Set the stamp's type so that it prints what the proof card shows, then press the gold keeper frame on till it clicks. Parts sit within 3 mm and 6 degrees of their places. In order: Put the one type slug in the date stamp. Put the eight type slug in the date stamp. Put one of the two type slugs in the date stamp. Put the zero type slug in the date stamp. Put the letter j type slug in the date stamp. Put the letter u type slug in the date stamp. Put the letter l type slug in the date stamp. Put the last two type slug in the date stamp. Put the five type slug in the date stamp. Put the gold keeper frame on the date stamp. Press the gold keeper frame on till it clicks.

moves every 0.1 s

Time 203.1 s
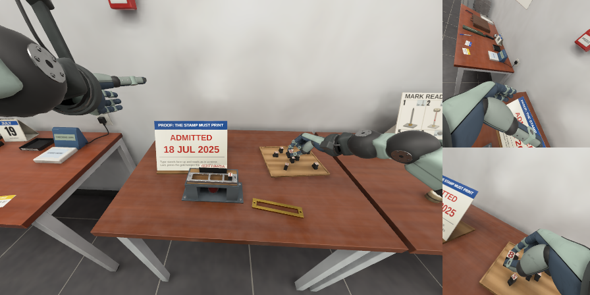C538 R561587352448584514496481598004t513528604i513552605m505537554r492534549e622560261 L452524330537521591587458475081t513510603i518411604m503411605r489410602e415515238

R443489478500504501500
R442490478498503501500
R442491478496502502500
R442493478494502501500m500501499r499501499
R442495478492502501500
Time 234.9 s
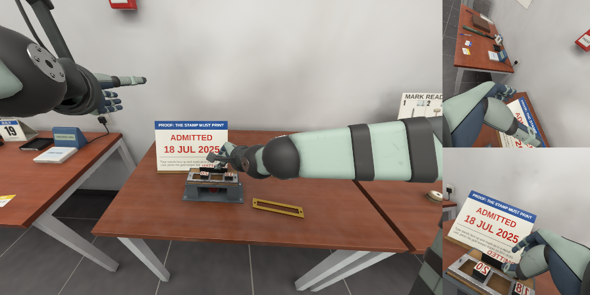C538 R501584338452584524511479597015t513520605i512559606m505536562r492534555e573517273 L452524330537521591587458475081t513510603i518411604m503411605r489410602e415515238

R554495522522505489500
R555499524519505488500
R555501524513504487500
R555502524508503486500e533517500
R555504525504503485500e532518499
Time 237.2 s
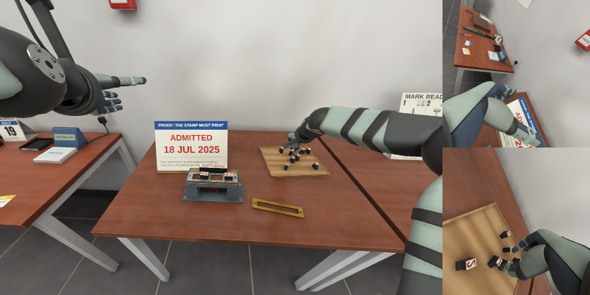C538 R579602375526597501495500600015t513520605i512558606m505536562r492534555e583531285 L452524330537521591587458475081t513510603i518411604m503411605r489410602e415515238

R500501499
R502505499
R505512499
R507518500
R505519500
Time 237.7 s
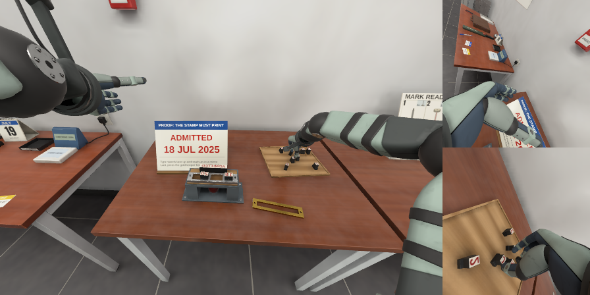C538 R581607375526597501495500600015t513520605i512558606m505536562r492534555e585533287 L452524330537521591587458475081t513510603i518411604m503411605r489410602e415515238

R503517499500501500500
R501511499
R500506499
hold
hold
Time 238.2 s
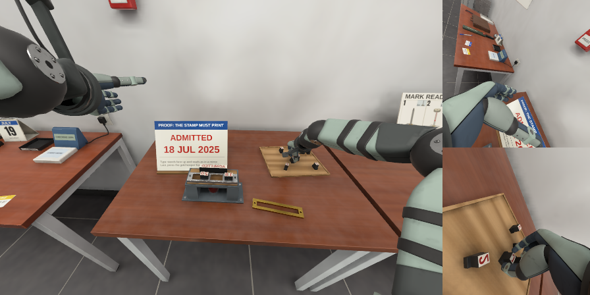C538 R582613375526597501496501600015t513520605i512558606m505536562r492534555e585535288 L452524330537521591587458475081t513510603i518411604m503411605r489410602e415515238

hold
hold
hold
R499498499
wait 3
Rt499504500i500495500
Rt500506500i501493500
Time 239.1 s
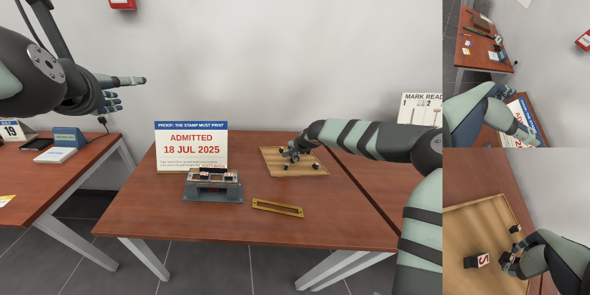C538 R581613375526597501496500600014t513521605i512558606m505536562r492534555e585535288 L452524330537521591587458475081t513510603i518411604m503411605r489410602e415515238

Ri501493500
Rt500505500i501493500
Rt500505500i501493500
Rt500503499i500496499
Rt501508498i501492497m500500499r500500499
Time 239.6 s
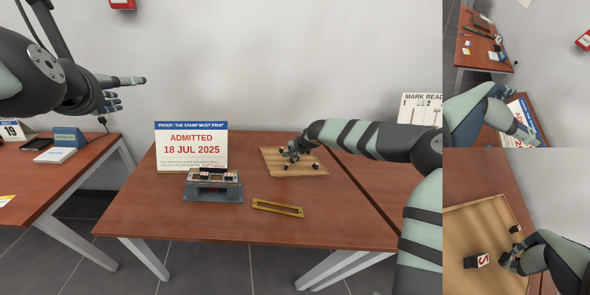C538 R581613375526597501496500600006t513525605i513551606m505536562r492534555e585535288 L452524330537521591587458475081t513510603i518411604m503411605r489410602e415515238

Rt501512496i502488495m500500497r500500497
R500497499t501513495i502488495
R499493499t501515495i502487495m500500497
R497482498502497500500m500500497r500500498
R493468495504492501500t501513496r500500498e510491484
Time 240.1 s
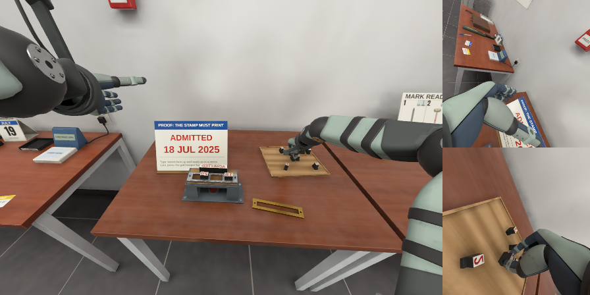C538 R581608374526597503493499600004t513527604i513550605m506537558r492534552e585533286 L452524330537521591587458475081t513510603i518411604m503411605r489410602e415515237

R489463490506485502500m500500497r500500498
R483469486509477503500
R479477485512471502500m500500497r500500498
R478482485512469500500
R476485484511468498500
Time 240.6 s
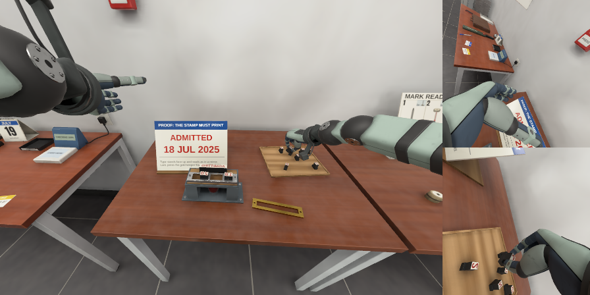C538 R570594369515594530448481583004t513526604i513550605m506537555r492534549e599532272 L452524330537521591587458475081t513510603i518411604m503411605r489410602e415515238

R474487483510468496500m500501498r500501498
R473488482510469494500
R472488482509469493500
R472489482507468491500e504503498
R471491483506469490500r500501500
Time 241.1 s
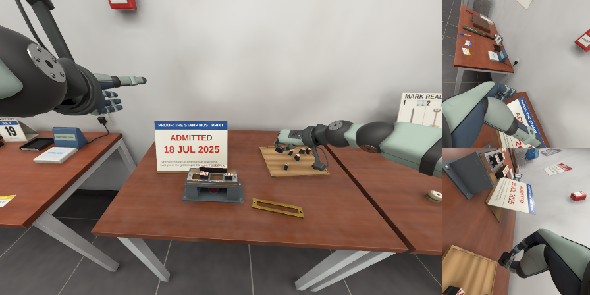C538 R555588360502587550409481536005t513526604i513550605m506538553r492535547e606534266 L452524330537521591587458475081t513510603i518411604m503411605r489410602e415515238

R470492483506469489500
R470492482504469488500
R470492482503469487500
R469492483502469487500
R469493483500470487500
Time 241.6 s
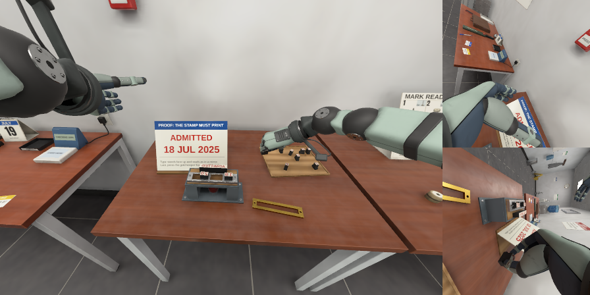C538 R539584351490584553402502479005t513526604i513550605m506538553r492536547e598529269 L452524330537521591587458475081t513510603i518411604m503411605r489410602e415515238

R469494483498470487500
R469495483497469488500
R469496484496469489500
R470496484495469490500
R471496485493469491500
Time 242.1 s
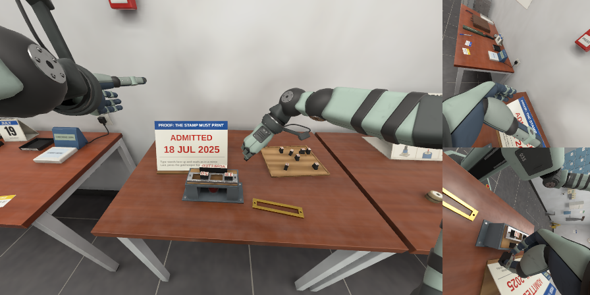C538 R523582342481590539432517428005t513526604i513550605m506538553r492536547e581523278 L452524330537521591587458475081t513510603i518411604m503411605r489410602e415515238

R472497485492468492500
R472499485491468494500
R472500485490469496500
R471501485489470498500
R473503486491476499500
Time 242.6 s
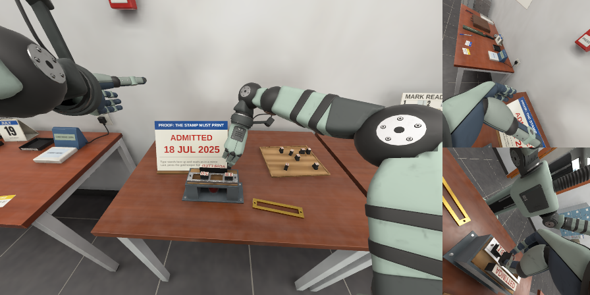C538 R508582334475596512479506402005t513526604i513550605m506538553r492536547e563530292 L452524330537521591587458475081t513510603i518411604m503411605r489410602e415515238

R478506488494485500500
R485506491496492501500
R493505494
R498503497500499500500
hold
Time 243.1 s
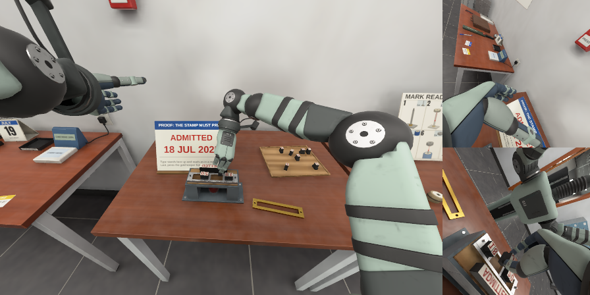C538 R501585330474597501495500400005t513526604i513550605m506538553r492536547e557534296 L452524330537521591587458475081t513510603i518411604m503411605r489410602e415515238

R500500499
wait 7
R501500499
hold
hold
hold
R501500499501500500500
R501501499503500499500
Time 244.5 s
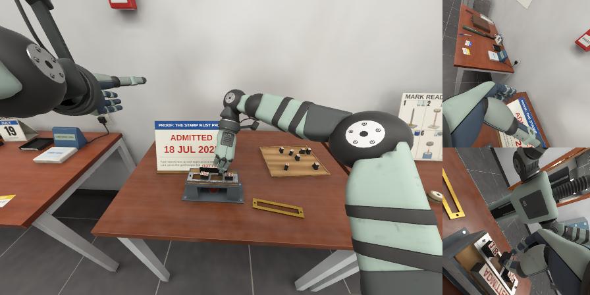C538 R501585330474597502495501400005t513526604i513550605m506538553r492536547e557534296 L452524330537521591587458475081t513510603i518411604m503411605r489410602e415515238

R500503498505500499500
R500504497507500499500
R500505497507500499500
R500505498505500500500t502514496i502487496
R501506498503500500500
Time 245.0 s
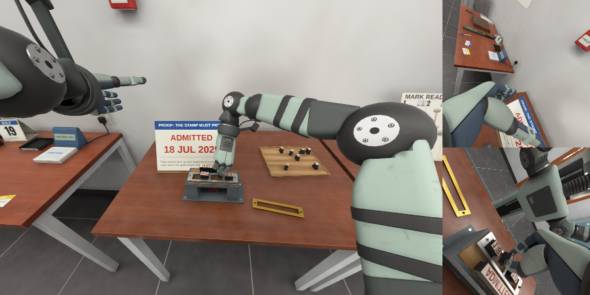C538 R501588330475596512495511401005t513527604i513550605m506538553r492536547e556529292 L452524330537521591587458475081t513510603i518411604m503411605r489410602e415515238

R501505499502500500500
R501505499
R500504498
R500503497
R500501497
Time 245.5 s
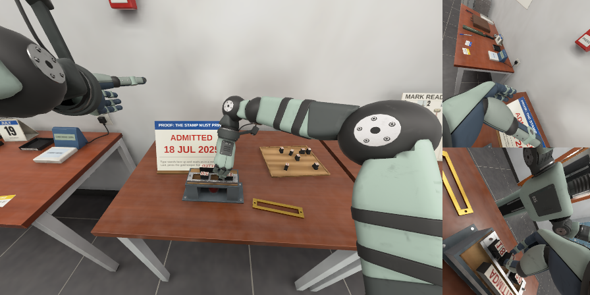C538 R501590330476596513495512401005t513527604i513550606m506538553r492536547e555528291 L452524330537521591587458475081t513510603i518411604m503411605r489410602e415515238

R501501499495500500500
R501501501490500501500
R502502504489501501500
R502503503491500500500
R502503501495500500500
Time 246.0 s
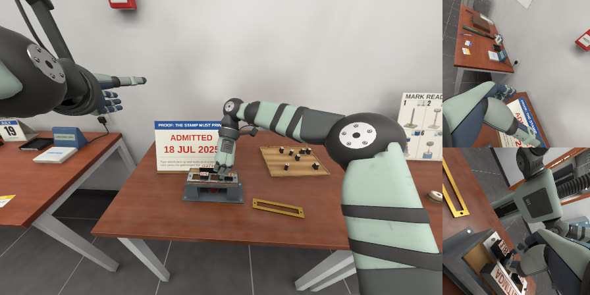C538 R502591330475597500495498400005t513527604i513550606m506538553r492536547e557536298 L452524330537521591587458475081t513510603i518411604m503411605r489410602e415515237

R502504499
hold
hold
hold
Rt501507498i501492497
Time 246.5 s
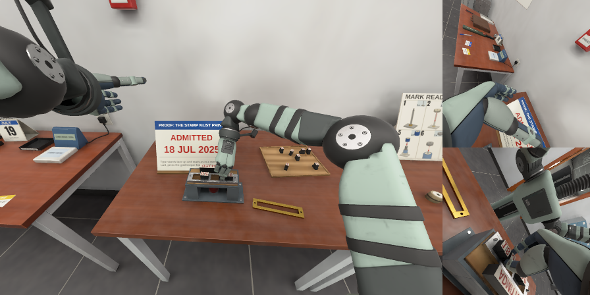C538 R502592330475597498495497400005t513527604i513550606m506538553r492536547e557537298 L452524330537521591587458475081t513510603i518411604m503411605r489410602e415515238

Rt500501500i500499500
Rt500499500i500501500
hold
Rt500499500i500501500
hold
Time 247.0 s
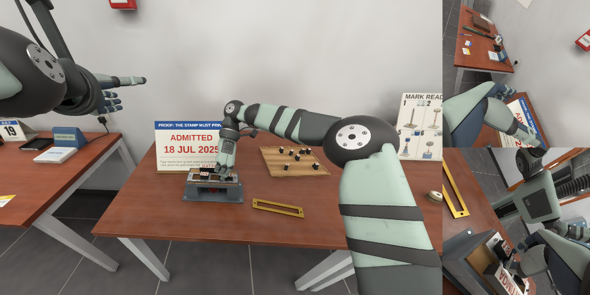C538 R502592330475597498495497400008t512525605i513552606m506538553r492536547e557537298 L452524330537521591587458475081t513510603i518411604m503411605r489410602e415515238

Rt500496500i499504500
Rt501493499i500507499m500498503r500499504
Rt501494500i500506499m500499506r500498505
Rt500498500i500503499m500500505r500498506
Rm500500505r500499505
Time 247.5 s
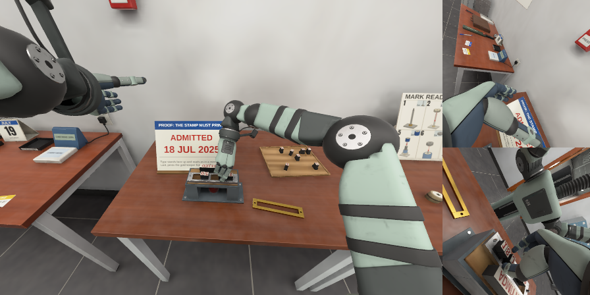C538 R502592330475597498495497400015t513520604i513558605m506537558r492534553e557537298 L452524330537521591587458475081t513510603i518411604m503411605r489410602e415515238

Rm500500504
hold
hold
R500500498t500499500m499500501
R500500497
R501497497
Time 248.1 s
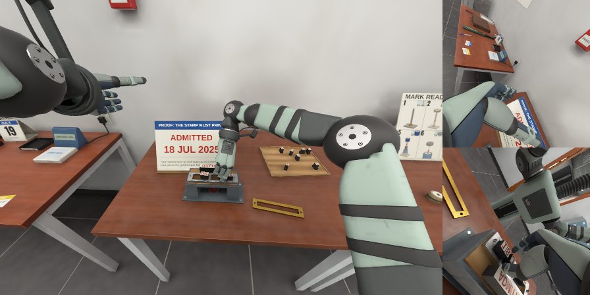C538 R502593330475597498495497400015t513520605i513558605m505536562r492534555e557537298 L452524330537521591587458475081t513510603i518411604m503411605r489410602e415515238

R501493498t500501500
R506487502501503501500t500501500
R518481509501511501500
R527480513502520502500
R531487514502528504500
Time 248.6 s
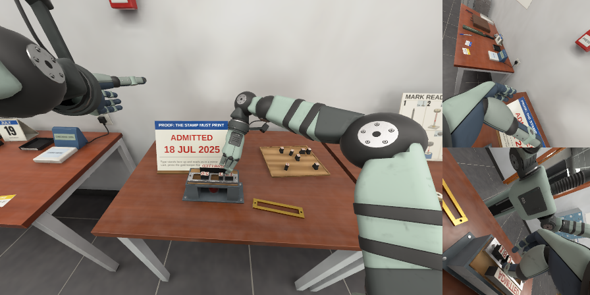C538 R508585334474596504479498402014t513521605i513558605m505536562r492534555e565534295 L452524330537521591587458475081t513510603i518411604m503411605r489410602e415515237

R530493513502532505500
R529496512502534506500
R528497512501534508500
R528498512500533510500e545507480
R528499513499533511500
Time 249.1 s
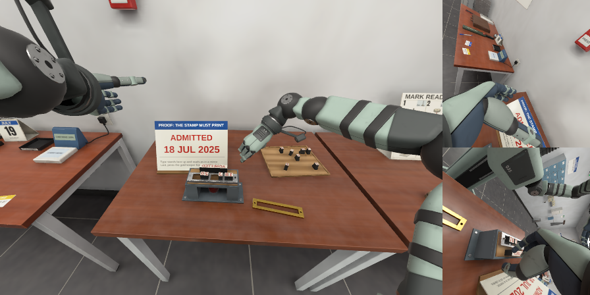C538 R523583342470592524426493433014t513521605i513558605m505536562r492534555e587533285 L452524330537521591587458475081t513510603i518411604m503411605r489410602e415515238

R529500513498533511500
R528500513497532512500
R528501513496531513500
R528501513496531514500
R528502513495531515500
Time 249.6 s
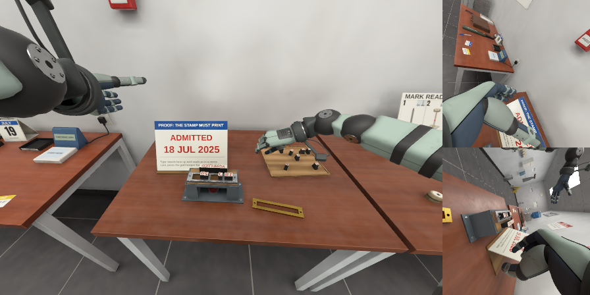C538 R538584350468587537405471487014t513521605i513558605m505536562r492534555e607542273 L452524330537521591587458475081t513510603i518411604m503411605r489410602e415515238

R527502513494531516500
R527502513493530516500
R527502514492529516500e520527485
R527503514492529516500e516526488
R527504514491529517500
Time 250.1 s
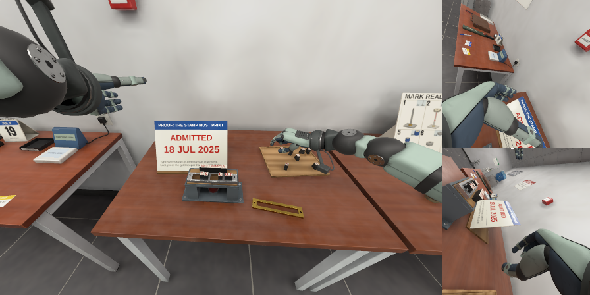C538 R553586359465583544426447542014t513521605i513558605m505536562r492534555e619556265 L452524330537521591587458475081t513510603i518411604m503411605r489410602e415515238

R526504514490529517500
R526504514489528517500
R526504514489528517500
R526505514488528517500
R525505514487527516500
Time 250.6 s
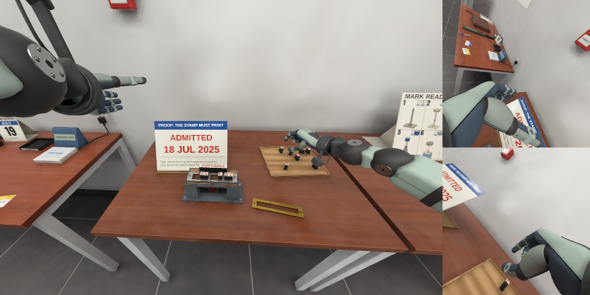C538 R568589367463581545478445581014t513521605i513558605m505536562r492534555e622561262 L452524330537521591587458475081t513510603i518411604m503411605r489410602e415515238

R525506514486527516500
R524507514485527516500
R524508515485527516500
R523508515484527515500
R523511515483526514500
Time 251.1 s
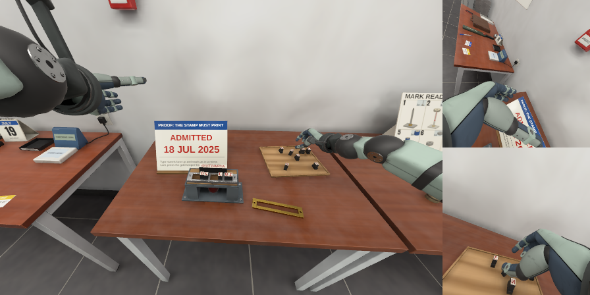C538 R581593375461583541535472589014t513521605i513558605m505536562r492534555e617553268 L452524330537521591587458475081t513510603i518411604m503411605r489410602e415515238

R523514516483526513500
R520517515486522511500
R514518513491515507500
R508516508495508504500
R503510503
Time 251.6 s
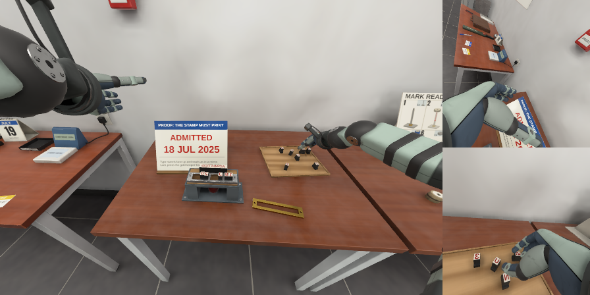C538 R590602382460584536565499576014t513521605i513558605m505536562r492534555e607549279 L452524330537521591587458475081t513510603i518411604m503411605r489410602e415515238

R499504501499501500500
hold
R499499499
hold
hold
hold
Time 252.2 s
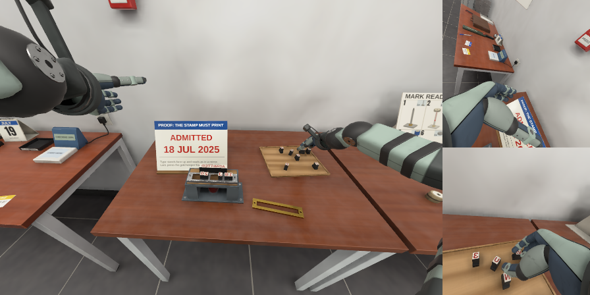C538 R591604383460585535566500575014t513521605i513558605m505536562r492534555e607549280 L452524330537521591587458475081t513510603i518411604m503411605r489410602e415515238

hold
hold
R499499499
R498498499
hold
hold
R499499499
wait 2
R498501500
R496503501
